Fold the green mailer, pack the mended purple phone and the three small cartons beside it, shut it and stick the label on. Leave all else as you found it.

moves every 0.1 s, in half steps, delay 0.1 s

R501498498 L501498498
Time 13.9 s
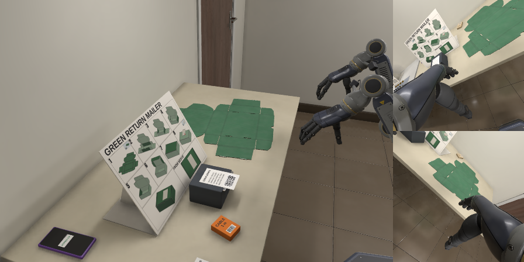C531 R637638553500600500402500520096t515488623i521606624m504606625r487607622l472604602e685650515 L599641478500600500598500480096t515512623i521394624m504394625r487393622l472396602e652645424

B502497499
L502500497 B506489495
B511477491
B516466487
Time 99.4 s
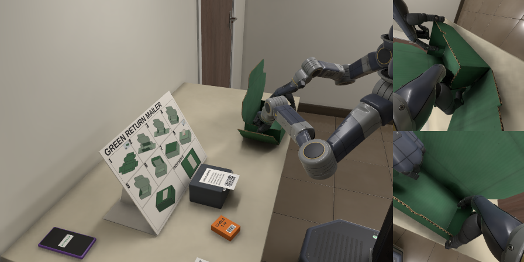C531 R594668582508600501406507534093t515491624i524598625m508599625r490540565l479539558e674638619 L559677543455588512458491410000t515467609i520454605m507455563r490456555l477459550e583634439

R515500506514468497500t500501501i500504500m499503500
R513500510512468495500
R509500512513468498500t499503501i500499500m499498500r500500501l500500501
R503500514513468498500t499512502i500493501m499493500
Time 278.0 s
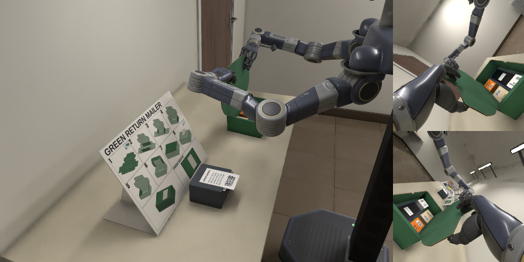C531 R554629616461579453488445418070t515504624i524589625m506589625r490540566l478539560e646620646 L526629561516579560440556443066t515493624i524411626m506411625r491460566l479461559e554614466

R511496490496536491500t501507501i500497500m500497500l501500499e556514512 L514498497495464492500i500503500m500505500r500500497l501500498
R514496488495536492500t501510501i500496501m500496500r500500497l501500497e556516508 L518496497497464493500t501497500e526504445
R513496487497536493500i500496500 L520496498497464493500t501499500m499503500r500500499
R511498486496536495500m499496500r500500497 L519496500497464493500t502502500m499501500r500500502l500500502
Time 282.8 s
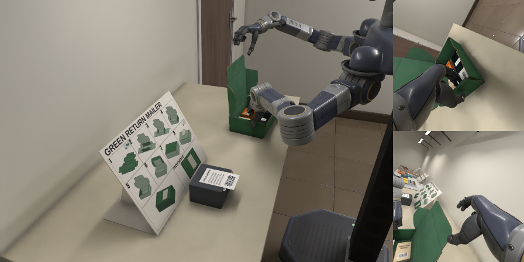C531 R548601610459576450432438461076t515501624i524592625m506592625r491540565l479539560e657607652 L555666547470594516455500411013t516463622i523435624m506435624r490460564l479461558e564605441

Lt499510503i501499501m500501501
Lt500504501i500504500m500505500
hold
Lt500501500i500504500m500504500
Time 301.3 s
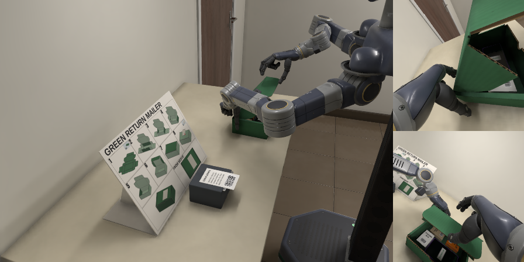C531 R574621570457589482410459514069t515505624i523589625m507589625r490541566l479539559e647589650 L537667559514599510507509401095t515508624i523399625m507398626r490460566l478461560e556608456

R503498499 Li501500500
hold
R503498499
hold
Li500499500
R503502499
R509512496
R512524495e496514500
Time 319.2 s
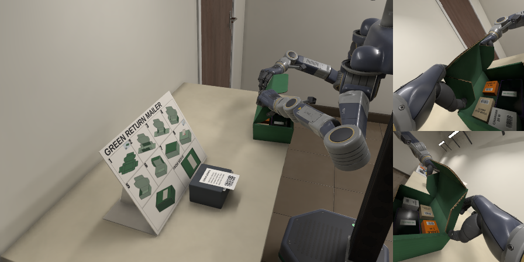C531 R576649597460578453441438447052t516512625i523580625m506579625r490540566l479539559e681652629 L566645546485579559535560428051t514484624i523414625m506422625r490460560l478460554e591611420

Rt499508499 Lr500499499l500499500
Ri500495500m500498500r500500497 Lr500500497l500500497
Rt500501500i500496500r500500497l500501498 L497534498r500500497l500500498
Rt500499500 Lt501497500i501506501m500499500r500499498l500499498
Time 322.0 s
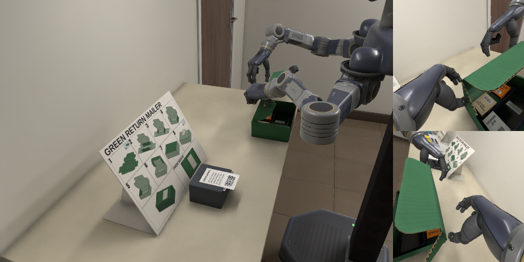C531 R568636597508597475414494449063t515508624i524586626m506586625r490540566l479539560e654614650 L557639546507589545579523443040t515481624i523426625m506426625r490460566l479461559e575597429

Lt502498500
Lt502498500
R504498505t500504500i500497500m500497500 L499500495t502500500i500498500m500498500
R513494540t500506500i500499500m500498500 L483492462t502501500
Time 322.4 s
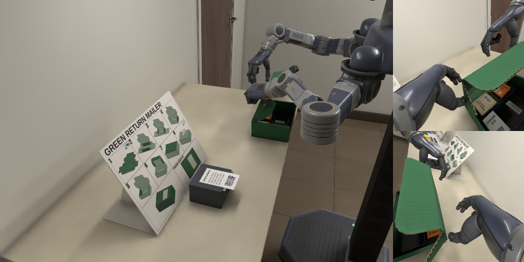C531 R568636597508597475414494449063t515508624i524586626m506586625r490540566l479539560e654613651 L557639546507589545579523443039t515480624i523426625m506426625r490460566l479461559e575597429

R523490572t501515499i500494499m500493499r500500498l500500498 L468486432
R522492553t500504500i500498500m500498500r499500500l501500500 L478488447t499502500e554454467
Rt500497500l500500501 Le517504491
R502500501r500500501l500500501e499494502 Le499538497
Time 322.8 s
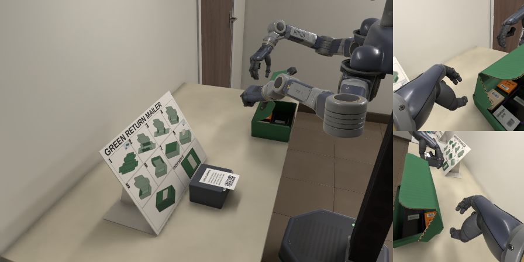C531 R572634608508597475414494449049t516517624i524582625m506581625r490540565l479539559e659614651 L553637536507589545579523443042t516481624i523424625m506424625r490460566l479461559e586588422

R504498521t500502500i500498500m500499500e510492503 L495500485498506503500t499501500i500499500m500499500e514518492
R519492562t500512499i500494499m500495499r500500498l500500498e523494504 L491496460494514510500e540472480
R537490578502496504500t500503500i500495500m500495500r499500500l501500500e535500504 L496494451491520515500e549460480
R548496568508488510500t500507500i500496500m500495500r500500499l500500499e542506504 L507496465490524517500e534482485
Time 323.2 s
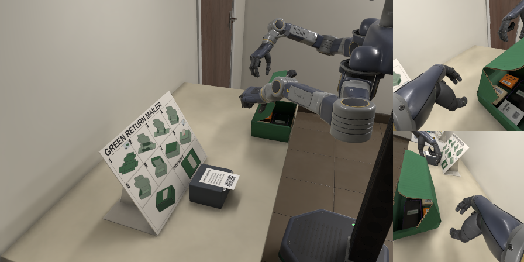C531 R575633618507597476415494448042t515520624i524578625m506578625r490540565l479539559e665613652 L551637530505591541572525435044t515482624i523424625m506424625r490460566l479461559e593587418

R551504544514482515500t500496501i500499501m500499501r500500501l500500501 L515502479489528519500t500501500e521504492
R546510516518478517500 L515506486488528521500
R544514496520478517500i500501500m500501500 L517508487488528521500
R544516489519476518500 L519508488489528519500
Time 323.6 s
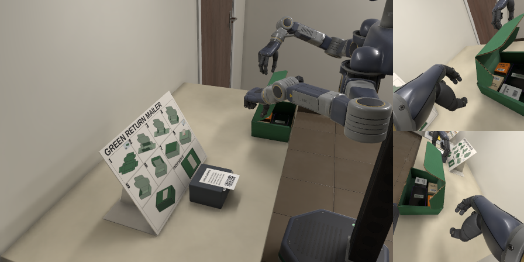C531 R584635624499599487423491437044t515518625i524577626m506577626r490540566l478539559e672616652 L553638526499594533555528421044t515483624i523424625m506424625r490460566l479461559e597589416

R546516490518476517500 L521508489489528519500
R546516490518478517500e543522486 L521506492488528521500
R546516490519478518500e547522484 L521506492486528520500
R546518490519476518500e546526481 L521508492487528518500
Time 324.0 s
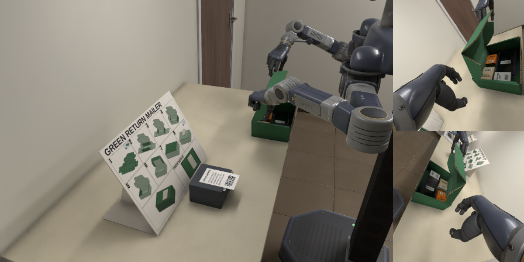C531 R593639623486599500437491423045t515517625i524577626m506577625r490540566l478539560e682622649 L557640524491596526533528410045t515483624i523424625m506423625r490460566l479461559e599594415

R544518489518476517500e548530478 L521508492489528519500
R544516489518476517500 L520508491489528519500
R547518484518476517500 L521508489489526519500
R553522473518476517500 L521508489489526519500
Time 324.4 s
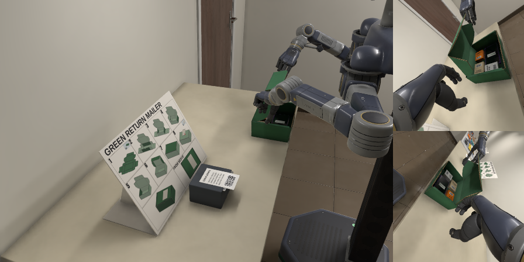C531 R604643620469594512455496411045t515517625i524577626m506577625r490540566l478539560e695630642 L561642521481596520506521402045t515483624i523424625m506423625r490460566l479461559e601598415

R551522454514482515500i500499500e551538454 L522508490488528521500e503500499
R543520428508490510500e542532457 L524508491488528521500
R524524412t500501500m500499500e515528471 L526510492489528519500
R496528409500498500500i500499500e483526490 L526512495489528519500
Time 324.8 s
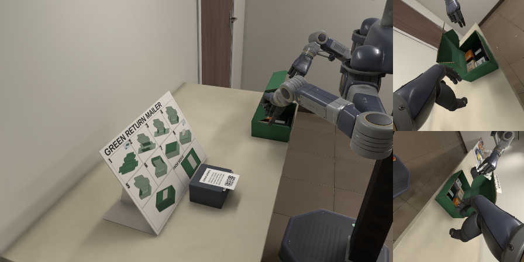C531 R612648606461591516464500407045t515517625i524577626m506577625r490540566l478539560e704638633 L566644519470594516482511402045t515483624i523424625m506423625r490460566l479461559e602598414

R474534419t500503500i500498500e462522501 L533518499487526518500
R466542436t500512498i499493499m500495499r500500498l501500498 L547524507488524516500
R473544459t500502500i500499500m500499500r501500500l501500500 L558530523492518514500
R483544481t500509498i500495499m500495499r500500499l500500499 L566536546
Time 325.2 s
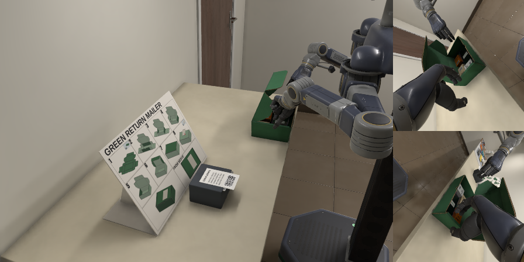C531 R605657592461591515464500407033t515524624i523572625m506573625r490540565l479539559e696644632 L575649521461591515465500406045t515483624i523424625m506423625r490460566l479461559e600597415

R490540497t500500501i501498501m500498501r500500501l500500501 L556536562t500496500i500501500m500502500
R492536502i500497500m500496500 L535534570t501487498i500505499m500506498r500500498l500500499
R493526503t500506499i500497499m500497499r500500499l501500500 L515536558t500495500i500504500m500505500r500499500l501500500
Rt500499500i500499500m500498500r500500501l500500501 L501540533t500497500i500502500m500502500r500499500
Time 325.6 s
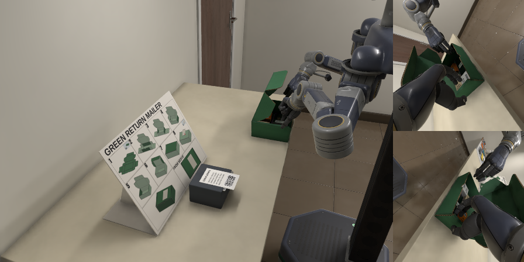C531 R603665591461591515464500407028t515526624i524569625m506570625r490540566l479539559e697647629 L583657535461591515464500407032t516475624i523427625m506428624r490460565l479461559e579608427

L497540512t500492499i500504500m500504500r500500499l500500499
Rr500500501 L498536503t499500500i500499500m500501500r500501500l500500501
L497524501t500491498i500505499m500505499r500500499l500500499
L498510499t499504501i500502501m500500501r500500501l500500501
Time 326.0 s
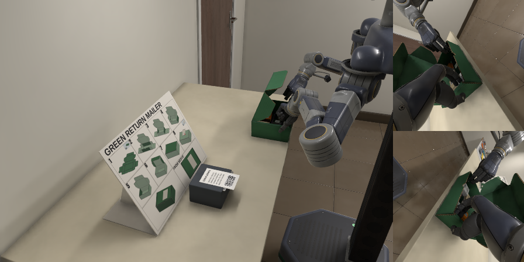C531 R603665591461591515464500407030t515524624i524569626m506569625r490540566l478539560e698647629 L582665537460591515464500407027t515472623i523429625m506431625r490460565l479461559e579615429

Rl500500499 Lt500496499i500502500m500502500r500499500l500500499
Lt500506501i500500501m500499501r500500501l500500501
R503500499t500505500i500494500m500495500 Lt500498501i500505500m500504500
Li500504500m500504500
Rt500505500i500494500m500495500 Li500505500m500505500
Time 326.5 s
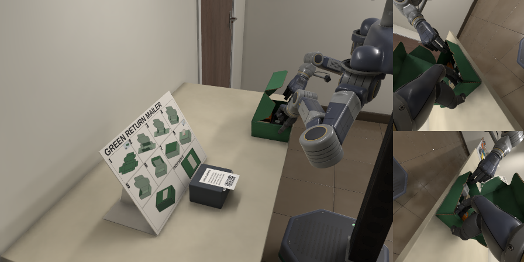C531 R603665592461591515464500407025t515526624i524566626m506567625r490540566l478539559e698647628 L582665537460591515464500407024t515472624i523433625m506433625r490460566l479461560e579615429

Rt500504500i500494500m500495500 Lt500495500i500505500m500505500
Rt500504500i500494500m500495500 Lt500495500m500505500
Rt500504500i500494500m500495500 Lt500495500i500505500m500505500
Rt500504500i500494500m500495500 Lt500495500i500505500m500505500
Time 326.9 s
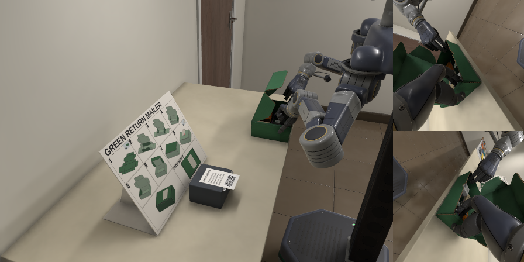C531 R603665592461591515464500407013t515532624i524559626m506560625r490540566l478539559e698647628 L582665537460591515464500407012t515466625i523439625m506440625r490460566l479461560e579615429

Rt500504500i500494500m500495500 Lt500495500i500505500m500505500
Rt500504500i500498499m500495500 Lt500495500i500501500m500500499
Rt500501500i499496499m500499500 Lt501490496i499505498m500505497r500500499l500500499
Rt501512496i498491497m500495497r500500498l501500499 Lt502480492i498511496m499510495r500500497l501500497
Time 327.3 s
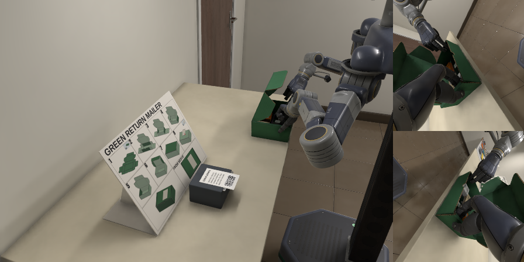C531 R603665591461591515464500407007t515534625i525556627m506556626r490540566l478539559e698647628 L582665537460591515464500407007t515464625i524442626m506442626r490460566l479461560e579615429

Rt502522491i497486495m499491494r500500497l501500497 Lt503473487i497515494m499515493
Rt503528487i496484493m499488493r500500497 Lr500500497l501499497
Rt503527488r500500497l501500497 Li498515494r500500497l501500497
Rt503527488i495483493m499488494r500500497 Lt503474488i498515494r500500497l500500498
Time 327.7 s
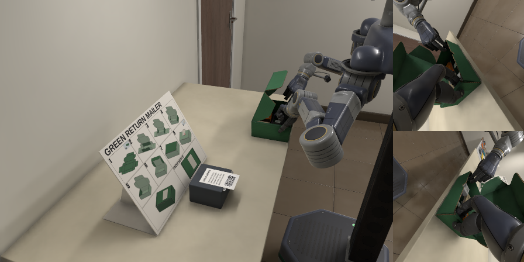C531 R603665591461591515464500407004t515536624i525555626m506555625r490540563l479539557e698647628 L582665537460591515464500407004t515461624i523443625m507443625r490460562l479460556e579615429

Rr500500497l501501498 Lr500500497l500500498
R496498502r500500497l500500498 L496500502500502500500
R487498506502502501500 L483498509r500499497l500499498
R475498511502504501500r500501497l500500498 L467500513500504500500
